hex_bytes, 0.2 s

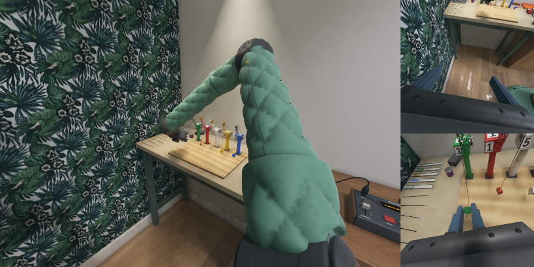R -99 408 932, 31 65 69, 91 0 -41, 18. L -617 281 365, 42 65 63, 77 11 -62, 110. Camera 477, 0 37 93, 100 -1 0

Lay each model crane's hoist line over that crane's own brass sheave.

88687397A7FC925806FEE7FF8007FF800800800000
